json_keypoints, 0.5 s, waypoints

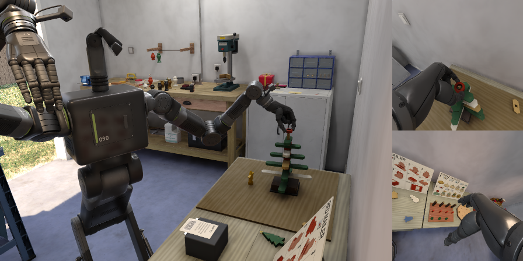R 439 -261 603, 0 0 -100, 100 0 0, 96, tips 15 -12 123, 21 106 124, 4 106 125, -13 107 122, -28 104 102. L 343 669 296, 48 -13 -87, -26 -97 0, 15, tips 15 -27 124, 15 -68 125, 7 -45 66, -10 -42 58, -21 -41 53. Base. Camera 1117 -381 739, -77 55 -33, 60 80 -4
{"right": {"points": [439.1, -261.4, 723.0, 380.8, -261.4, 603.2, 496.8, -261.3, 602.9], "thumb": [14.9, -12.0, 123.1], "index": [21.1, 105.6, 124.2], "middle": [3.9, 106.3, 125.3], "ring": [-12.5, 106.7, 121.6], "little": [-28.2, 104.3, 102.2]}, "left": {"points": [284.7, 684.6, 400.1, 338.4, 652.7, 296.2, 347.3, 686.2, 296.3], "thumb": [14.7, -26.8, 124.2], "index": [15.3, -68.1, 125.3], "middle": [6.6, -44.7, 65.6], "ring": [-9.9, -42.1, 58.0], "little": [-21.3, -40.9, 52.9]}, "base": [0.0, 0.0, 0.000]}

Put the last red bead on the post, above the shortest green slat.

{"right": {"points": [439.3, -261.4, 723.0, 381.0, -261.5, 603.1, 497.0, -261.3, 602.8]}, "left": {"points": [283.8, 684.1, 387.6, 339.4, 659.4, 283.7, 344.6, 678.7, 283.7], "thumb": [15.0, -32.2, 123.0], "index": [15.9, -62.5, 124.1], "middle": [6.6, -44.0, 64.8], "ring": [-10.0, -42.6, 57.4], "little": [-20.9, -41.0, 52.5]}}
